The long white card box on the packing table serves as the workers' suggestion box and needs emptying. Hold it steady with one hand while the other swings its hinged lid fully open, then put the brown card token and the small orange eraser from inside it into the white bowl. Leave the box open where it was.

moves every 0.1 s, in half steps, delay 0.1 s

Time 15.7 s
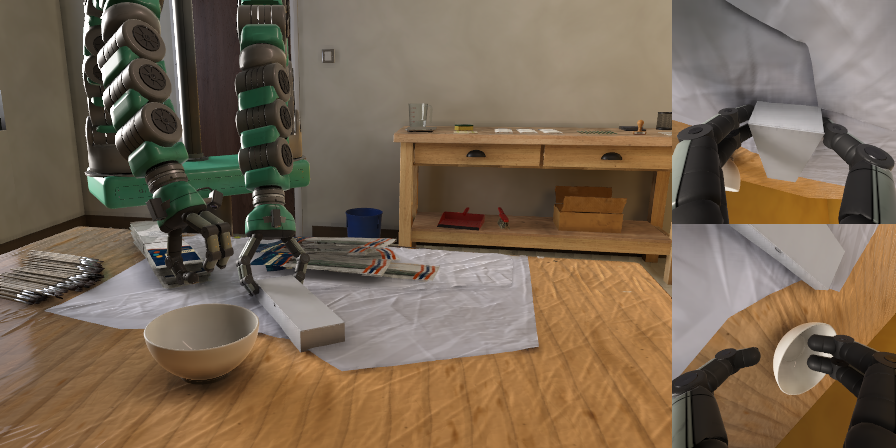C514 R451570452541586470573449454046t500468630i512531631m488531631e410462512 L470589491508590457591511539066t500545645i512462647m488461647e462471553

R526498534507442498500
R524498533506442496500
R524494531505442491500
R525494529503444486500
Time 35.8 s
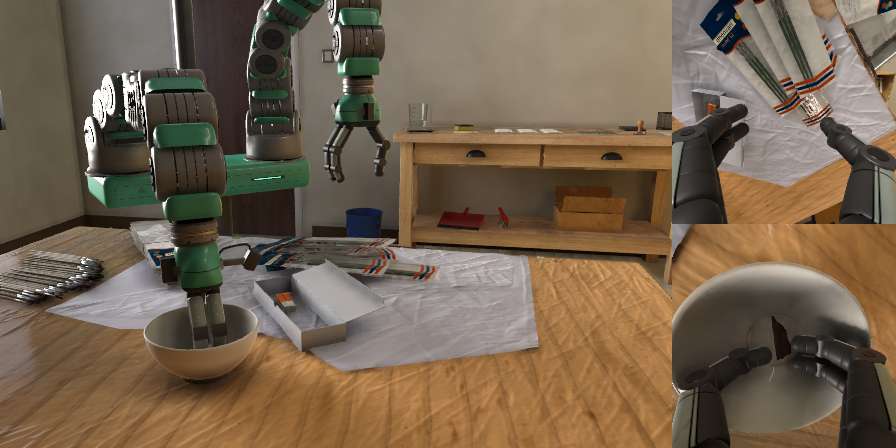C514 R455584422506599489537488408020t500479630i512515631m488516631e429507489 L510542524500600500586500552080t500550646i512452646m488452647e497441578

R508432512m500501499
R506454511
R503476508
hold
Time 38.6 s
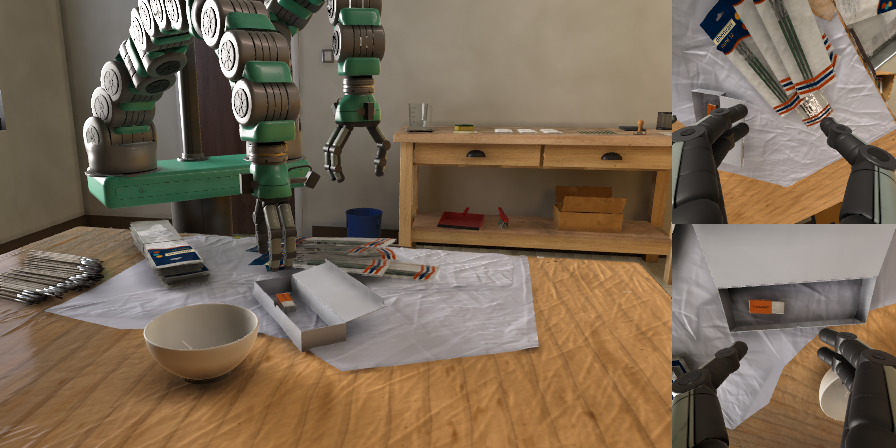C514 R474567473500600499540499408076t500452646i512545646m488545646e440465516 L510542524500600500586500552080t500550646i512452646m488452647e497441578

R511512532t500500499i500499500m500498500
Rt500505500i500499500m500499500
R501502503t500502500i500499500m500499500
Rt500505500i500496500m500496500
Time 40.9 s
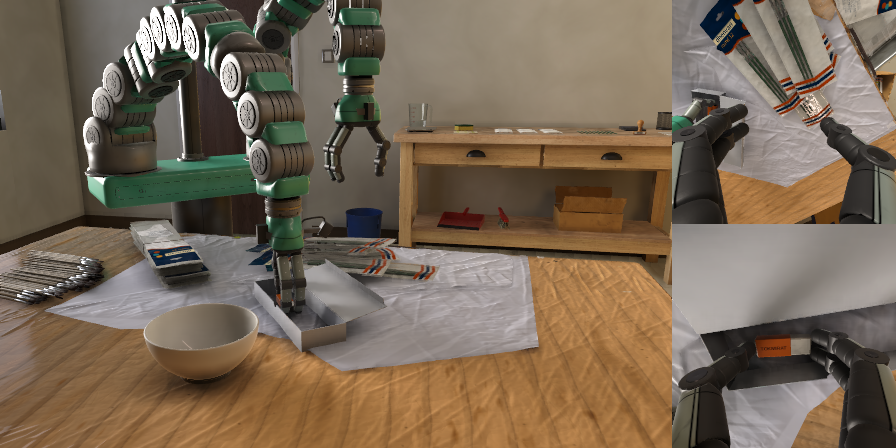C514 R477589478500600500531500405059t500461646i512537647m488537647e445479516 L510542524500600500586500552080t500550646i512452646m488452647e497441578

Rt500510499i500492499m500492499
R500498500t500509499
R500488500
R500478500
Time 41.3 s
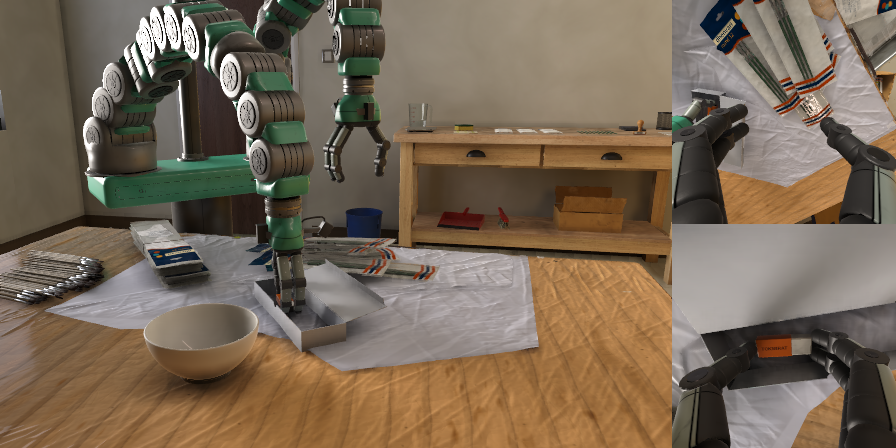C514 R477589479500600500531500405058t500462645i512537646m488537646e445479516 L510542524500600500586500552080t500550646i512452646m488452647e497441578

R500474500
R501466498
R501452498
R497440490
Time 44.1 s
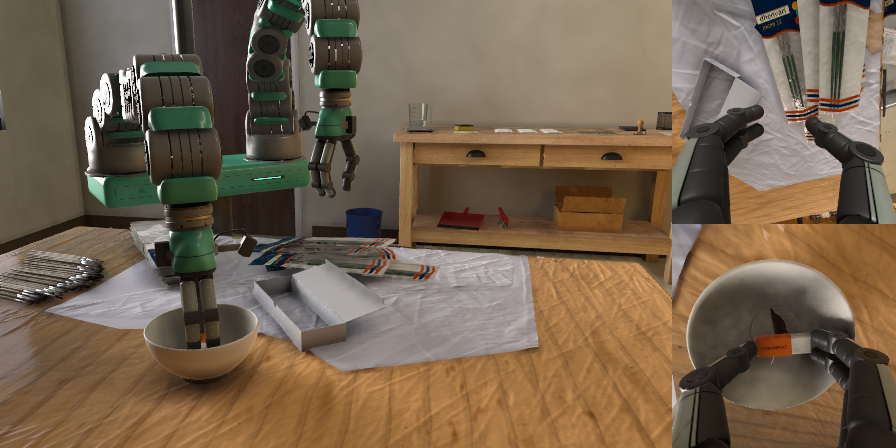C514 R453582422505599489531488405057t500462645i512537646m488537647e427504488 L498548515500600501556499583042t500531646i512472647m488471647e489445569

R500516500t500502500i500498500m500498500 L455522467498454499500t500496499i500503499m500503499
R500506500t500499500i500501500m500501500 L455522466498454499500t500498500i500502500m500502500
Rt500499500i500502500m500502500 L457522466497454501500t500499500i500501500m500501500
R500494500t500499500i500502500m500503500 L457522466499454502500t500495499i500503500m500504500
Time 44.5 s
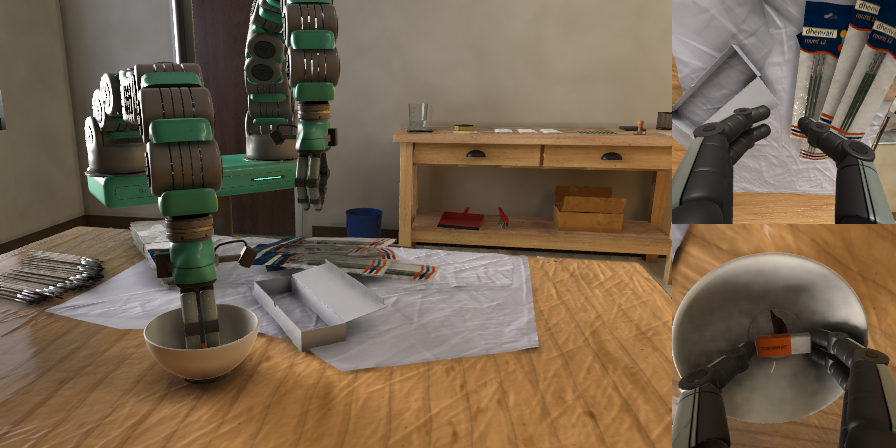C514 R453585422505599489531488406060t500460646i512538647m488538647e427505488 L487554507500600500519500598029t500524645i512477646m488478647e479450560

R500468500t500498500i500503500m500503500 L457522466500454500500t500499500i500499500m500501500
R499440502t500501500i500497500m500497500e500464506 L457524466498454499500t500497499i500503499m500503499
R496428511498500499500t500501500i500491500m500490500e504446519 L461522472498460499500t500500501i500502500m500501500
R488430521t500501500i500488500m500488500e500424528 L467522474500464500500t500498500i500502500m500502500
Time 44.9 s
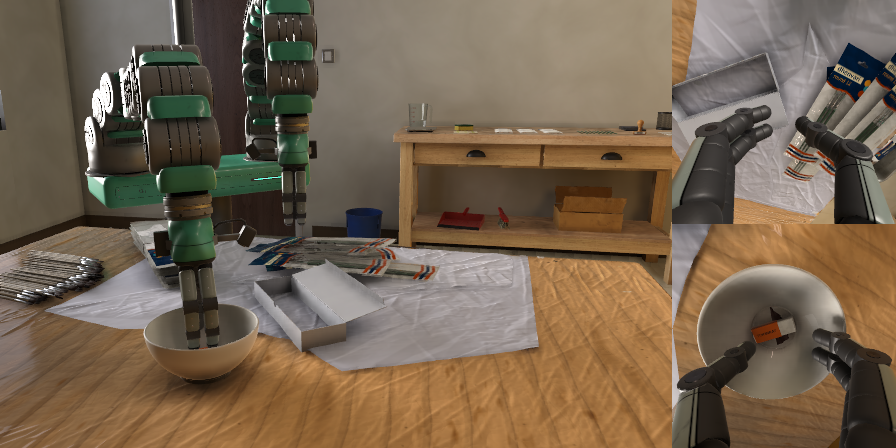C514 R453576422505599488531487406061t500460646i512538647m488538647e427500489 L479558500500600500489500599025t500521645i512479646m488480646e473455554

R484438526496498499500i500488500m500488500e491414533 L470522478500470500500t500495498i500503499m500504499
R484460526491496496500t500499500i500488500m500488500e486420542 L479522483498478499500t500501500i500500501m500499500
R481484531489494496500t500504500i500499500m500499500e479434548 L485522488498482499500t500502501
R482496536489492496500t500501500i500499500m500499500e469444546 L485522488499484502500i500499501
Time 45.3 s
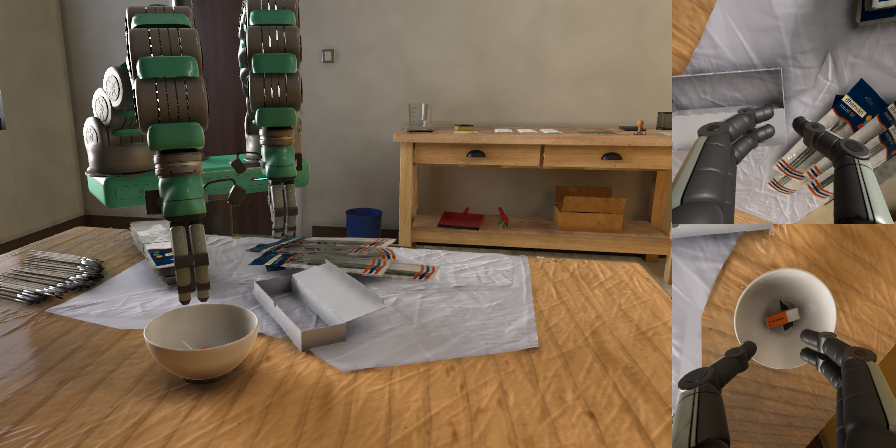C514 R450565428508598484532482407047t500460646i512524647m488524647e426483497 L473563496500600501469500595021t500519644i512481646m488482646e468460550

R483498538486492497500t500507500i500496500m500496500 L485520488499486502500
R483500538484490496500t500511500 L490526494498490499500
R483504538485490494500t500512500 L494532500
R483506538483490494500t500512500 L498534499500498500500
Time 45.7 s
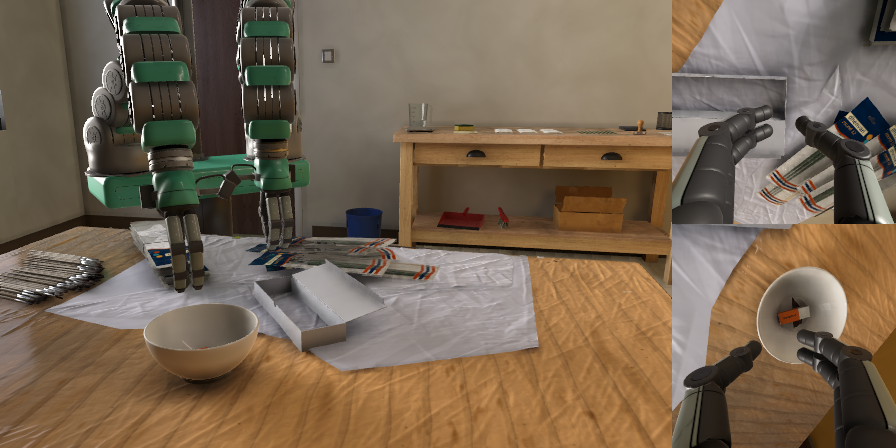C514 R446565436513596474538471412036t500469646i512521647m488521647e416471505 L470569494500600500460500592024t500522646i512480647m488480646e466464547

R483506538482490495500t500502499i500497499m500497499 L501530498
R484502535484492496500t500504499i500495499m500495499 L500528500
R489500524489494496500t500501500i500499500m500500499 L500518500
Rt500505500i500499500m500499500 L500508500
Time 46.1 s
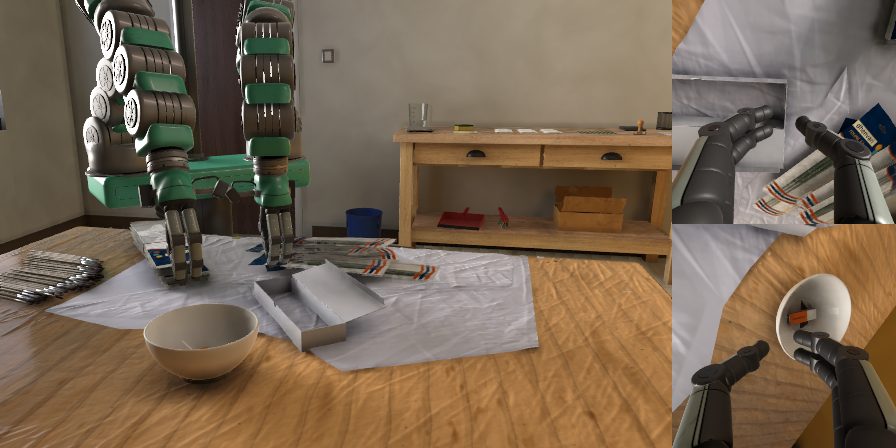C514 R444566444519591462542457420024t500476645i512517646m488517646e400463510 L470575494500600501460499591024t500522646i512480647m488480646e465469545

Rt500501501i500503501m500503501
Rt500501500i500501500m500501500
Rt500501500i500502500m500502500 L500498500
R500500500t500501500m500501500
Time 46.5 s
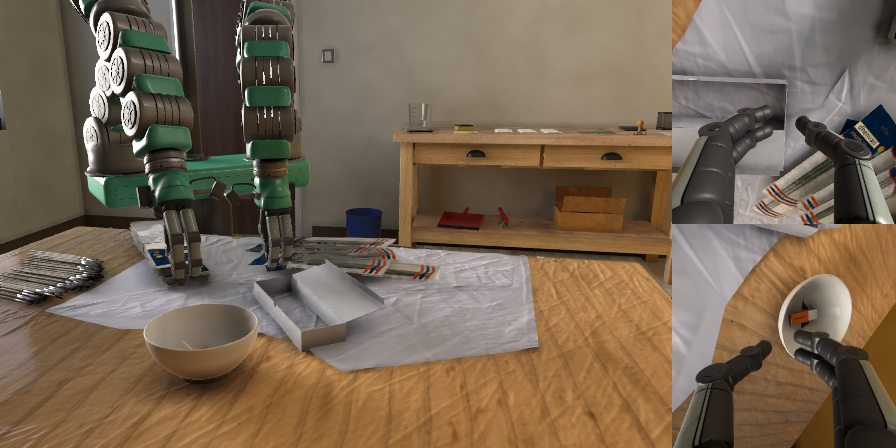C514 R443566444519590462542457420024t500478645i512519646m488519646e400463510 L470576494500600500460500591024t500522646i512480647m488480646e465469545

R501504498 L501504498
R505524493 L499520497
R507542488 L498534499
R508544486 L498536499
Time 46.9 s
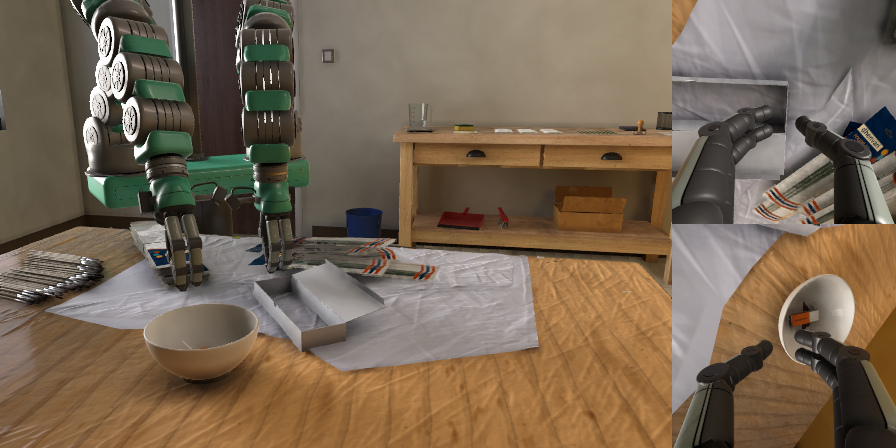C514 R444569443519591462542458420024t500479645i512520646m488520646e401465509 L470579494500600500460500592024t500522646i512480647m488480646e465470545

R507540488 L500534500
R508534490 L500532500
R506528490t500503500i500497500m500497500 L501528498t500496500i500504500m500502501
R503516493t500505500i500496500m500496500 L501518498t500494500i500505500m500504501
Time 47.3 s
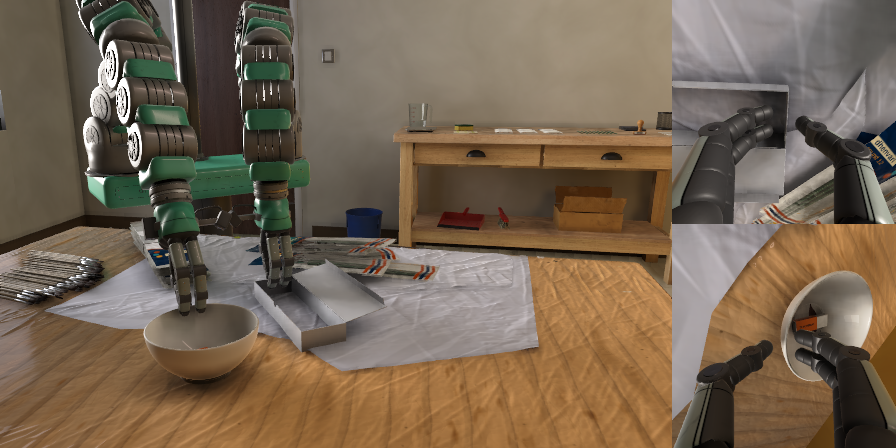C514 R445577441519591463542458420024t500479645i512520646m488520646e405472507 L470586494500600500460500592024t500522646i512480647m488480646e465476543

R501506496t500505500i500496500m500496500 Li500505500
Rt500505500i500496500m500496500 Lt500494500i500506500m500506500
Rt500505500i500496500m500496500 Lt500494500i500506500m500506500
Rt500505500i500496500m500496500 Lt500494500i500506500m500506500
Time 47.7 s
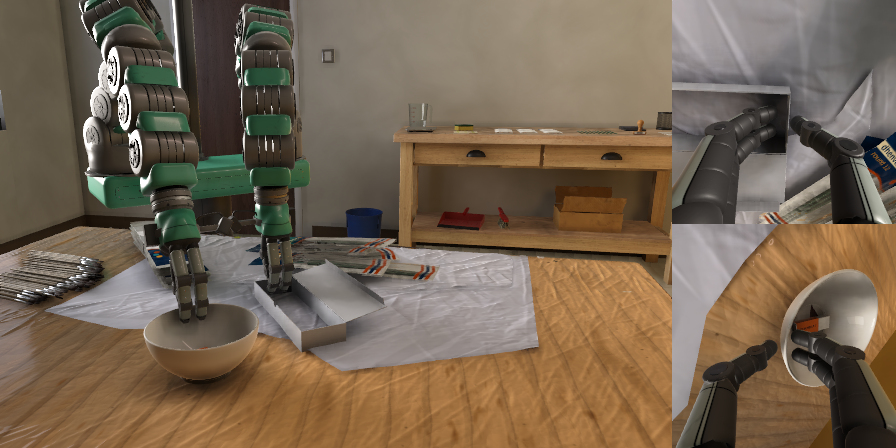C514 R446579440519591462542458420014t500485645i512515646m488515646e406474506 L470587494500600500460500592012t500515646i512486647m488485647e465477542

Rt500505500i500496500m500496500 Lt500494500i500506500m500506500
Rt500505500i500496500m500495500 Lt500494500i500506500m500506500
R502500494t500500499i500496500 L501500498t500495500i500506500m500506500
R517502472497500497500t500499500i500496500m500495500 L504500489t500497499i500502499m500502499
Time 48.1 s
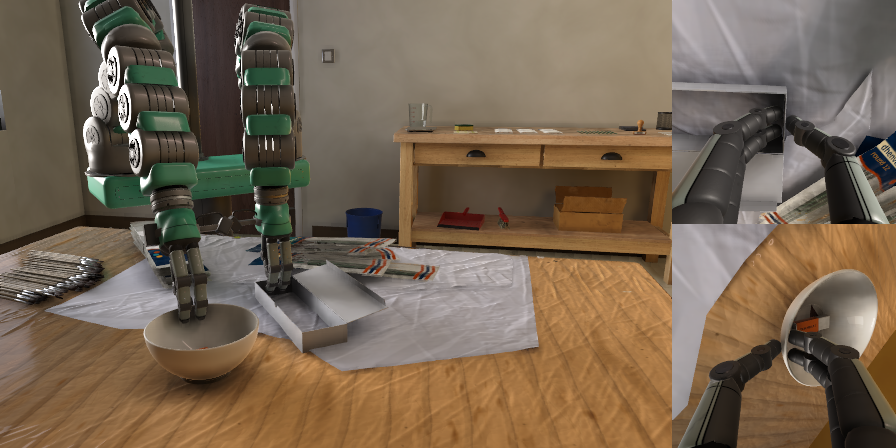C514 R446579440519591462542458420004t500490646i512511646m488511647e406474507 L470587493500600500460500592001t500509646i512491648m488491647e465477542

R533502453495500496500i500495500m500499500 L509502478t500494496i500504497m500504497
R542502441493500497500i500501500 L512502468t500491494i500506496m500506496
R544502436491500496500t500504499i500498499m500498499 L513500466t500491495e493530484
R544504437491500496500t500508497i500496498m500495498 L514500465i500507497
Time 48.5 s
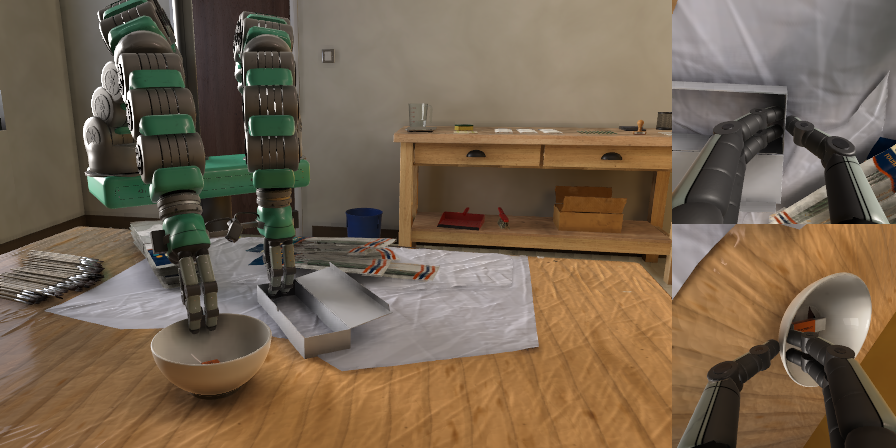C514 R453579429522589459541454421005t500487646i512509647m488509647e414479504 L472587488500600500460500592000t500508645i512492646m488492646e465480540

R544502436491500496500t500506497m500496498 L515504467
R544502436491500495500t500506498i500495498m500495498 L514500465
R544504436491500495500t500506498i500494498m500495498 L514500465498502499500
R542502435489500496500t500506498m500494498 L512502468
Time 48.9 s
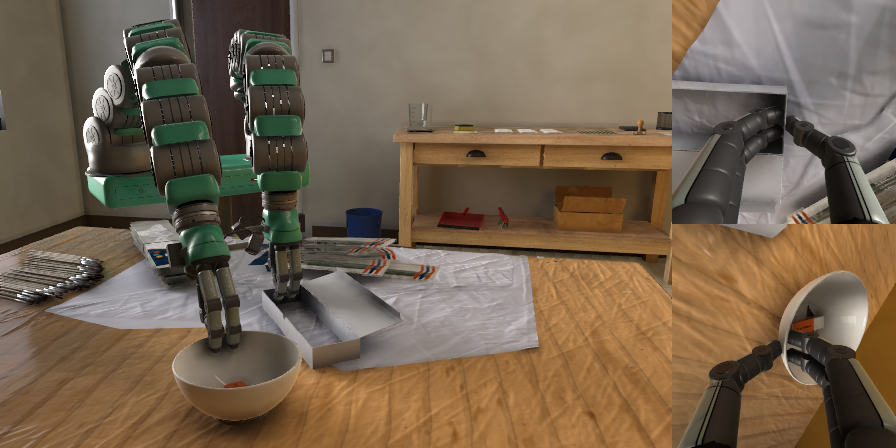C514 R463579415524586454540448424001t500491644i512509646m488509646e424488500 L475587480500600500460500592000t500508645i512492646m488492646e464488536

R540504434489500496500t500507497m500493497 L511500472
R542502437490500494500 L509500476500500500500
R537504444491500495500e516574474 L512502481
R530504456493500497500e508560475 L508500486
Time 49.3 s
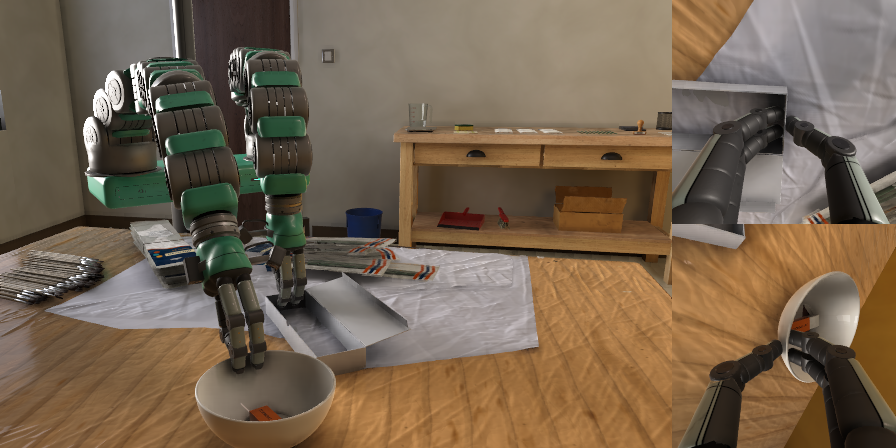C514 R472579402527582449538443428001t500491644i512509647m488509647e431502495 L478587475500600500460500592000t500508645i512492646m488492646e464494533

R520502469494500498500t500504498i500495498m500494498e501546481 L504498489t500494497i500505498m500504498
R509500482t500501500i500499500m500498500 Lt500498500i500501500m500501500
R501502492t500499500i500501500m500501500 L500500500t500501500i500499500m500499500
R497502497t500498500i500502500 Lt500501500i500498500m500499500
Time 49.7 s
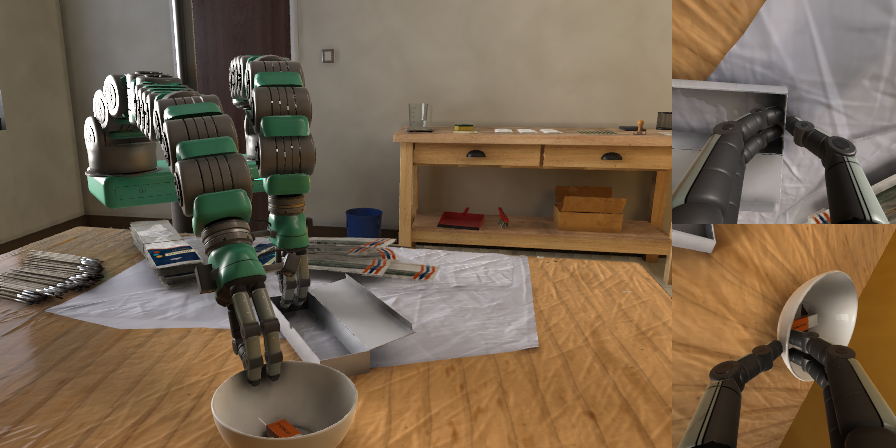C514 R476579396528580447538440429002t500491644i512510647m488510647e433514491 L479587473500600500460500592000t500509646i512492647m488491647e465498531

Rt500498500i500502499m500502499 Lt500502500i500498500m500498500
Rt500497500i500503499m500502499 Lt500502500i500497500m500497500
R497496501t500492501i500507500m500507500 L500496500t500507500i500494500m500494500
R492470510t500489501m500508499 L500472500t500507500i500494500m500494500
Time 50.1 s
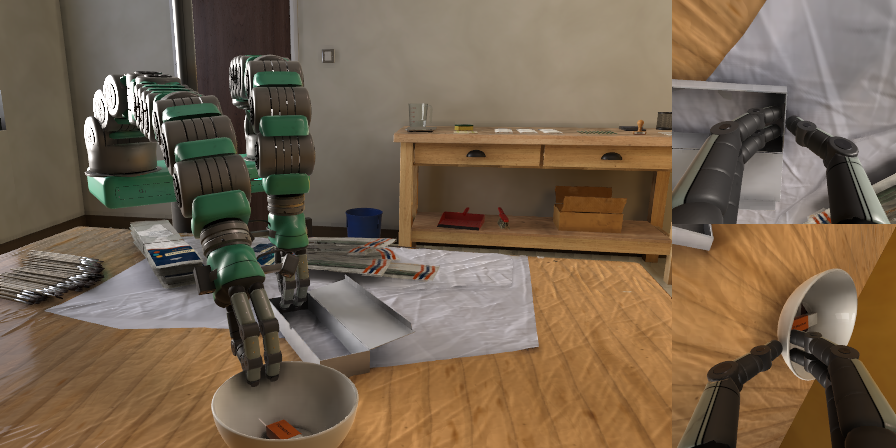C514 R476579396528580447538440429006t500489644i512512647m488513647e432514491 L478587473500600500460500592005t500511646i512489647m488489647e465497531

R488444521t500494501i500503500m500504500 L500448504t500503500i500498500m500498500
R481428538506502502500t500492501i500506500m500506500 L502430518t500505500i500495500m500495500
R473428552512502507500t500490500i500510499m500509500 L505422532t500510500i500490500m500490500e502416529
R469428559518500509500t500490500i500511500m500510500 L506424545t500511500i500489500m500489500e504412540
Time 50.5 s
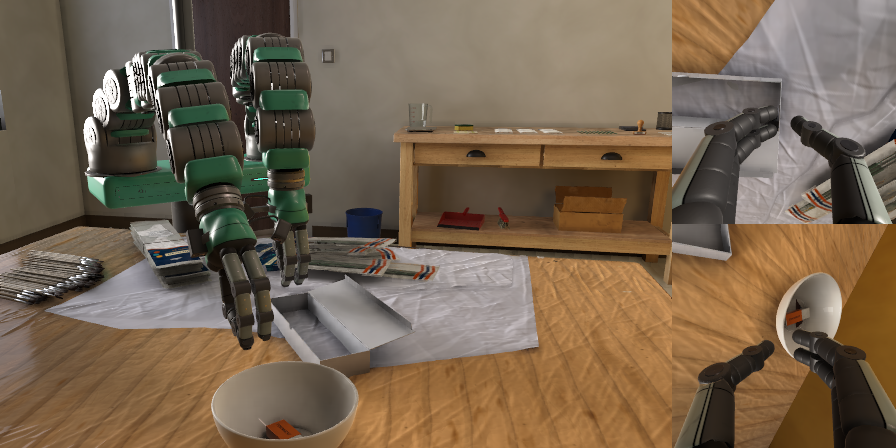C514 R473567402527581448538442428023t500479645i512519647m488519647e431497494 L479575475500600500460500592016t500517646i512484647m488484647e465488533

R463436563522500511500m500507500 L508434557
R467440562521500512500 L509440555
R469448557519500512500 L507444548
R472454545516500508500 L506454539
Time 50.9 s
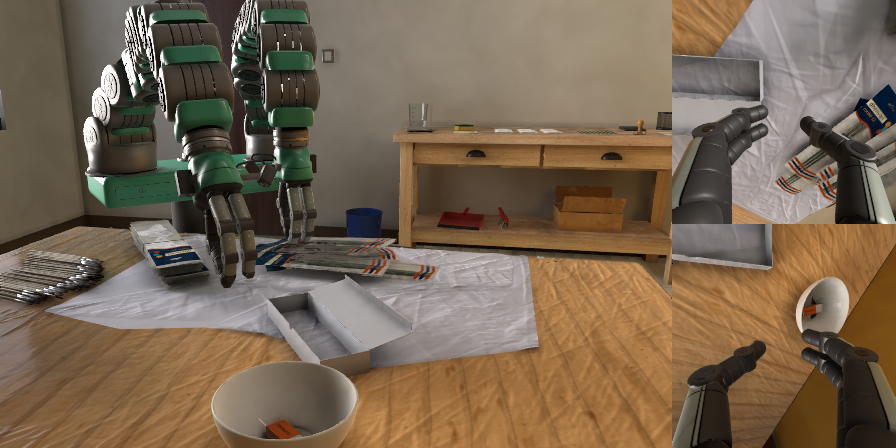C514 R466554416521589460542455421040t500471645i512528647m488527647e427477500 L480561487500600499460501592035t500527646i512474647m488474647e468469544

R479468533512502507500 L504468527
R488482515 L501484513
R497492503503500503500
R498500499
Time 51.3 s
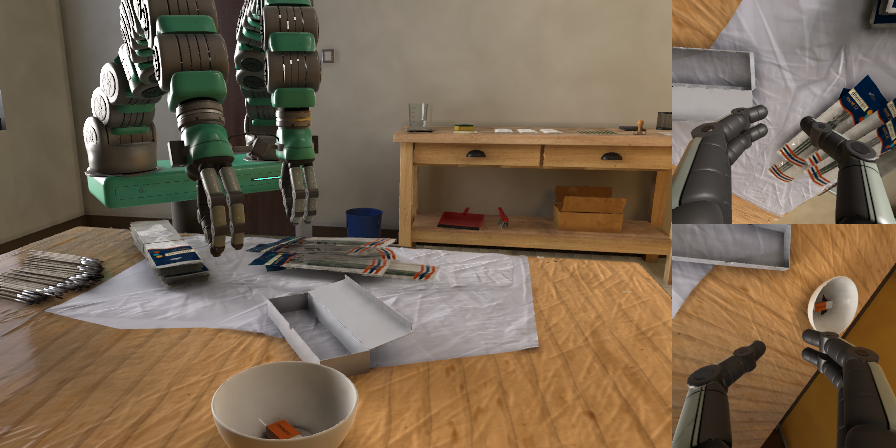C514 R462548422518592466543462418040t500471645i512528647m488528647e425468502 L481555492500600500460500592036t500527646i512474647m488474647e471459549

L500500500
hold
hold
hold
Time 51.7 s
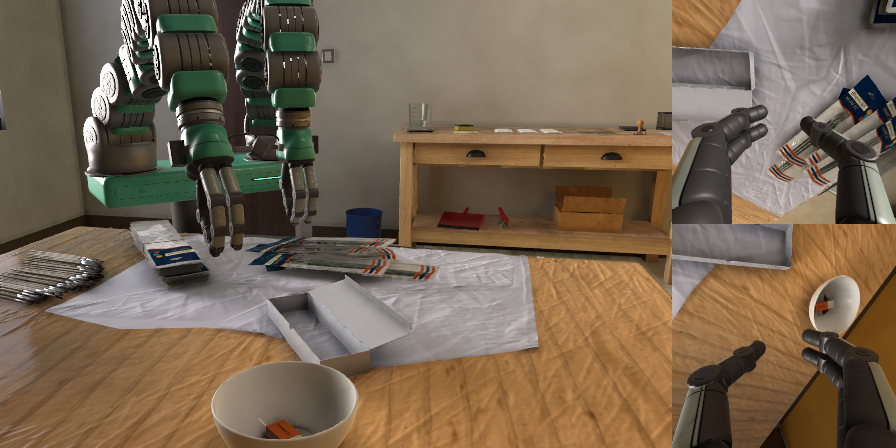C514 R462548422517593467543463418040t500471645i512528647m488528647e425468502 L481555492500600500460500592036t500527646i512474647m488474647e471460549

hold
hold
hold
hold
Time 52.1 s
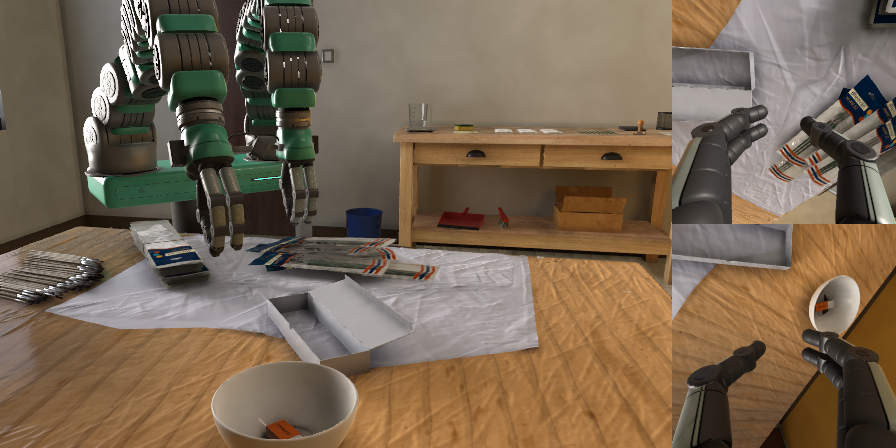C514 R462548422517593467543463418040t500471645i512528647m488528647e425468502 L481555492500600500460500592036t500527646i512474647m488474647e471460549

done
